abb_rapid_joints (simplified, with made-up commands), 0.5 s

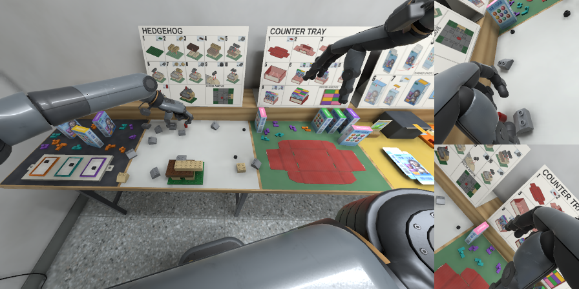R joints 94 135 -73 119 -68 70 -173, 400 -377 306, 0 0 -100, 100 1 0, 96, tips 17 -13 122, 29 106 123, 6 107 125, -18 107 121. L joints 86 48 -84 84 119 -49 -39, 625 24 56, 0 0 -100, -16 99 0, 23, tips 17 -19 107, 26 -73 109, 6 -43 75, -13 -40 67. Torso joints 528. Head -14 51. Camera 124 -19 498, 61 -15 -77, -24 -97 0
T_ROB_R: MoveAbsJ [94.1,135.0,-73.5,119.0,-68.1,70.4,-172.6], v10, fine, tool0;
T_ROB_R: g_MoveTo 96.0;
T_ROB_R: Set_thumb [16.9,-12.7,121.9];
T_ROB_R: Set_index [29.1,106.0,123.5];
T_ROB_R: Set_middle [5.6,107.0,124.6];
T_ROB_R: Set_ring [-18.0,106.8,121.1];
T_ROB_L: MoveAbsJ [85.9,48.1,-84.1,84.1,119.1,-48.6,-39.0], v10, fine, tool0;
T_ROB_L: g_MoveTo 22.5;
T_ROB_L: Set_thumb [16.7,-19.4,107.2];
T_ROB_L: Set_index [26.4,-73.5,108.6];
T_ROB_L: Set_middle [5.6,-43.4,75.0];
T_ROB_L: Set_ring [-13.1,-40.3,66.7];
Set_torso [528.3];
Set_head [-14.1,50.7];

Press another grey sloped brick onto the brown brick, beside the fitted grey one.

T_ROB_R: MoveAbsJ [94.1,135.2,-73.5,119.1,-68.0,70.4,-172.7], v10, fine, tool0;
T_ROB_R: Set_thumb [16.8,-12.7,121.9];
T_ROB_L: MoveAbsJ [82.7,46.2,-84.0,82.2,117.9,-47.5,-41.8], v80, fine, tool0;
T_ROB_L: g_MoveTo 22.7;
T_ROB_L: Set_thumb [16.8,-19.5,107.3];
T_ROB_L: Set_index [26.1,-73.6,108.6];
T_ROB_L: Set_middle [5.6,-43.5,75.2];
T_ROB_L: Set_ring [-13.2,-40.4,66.5];
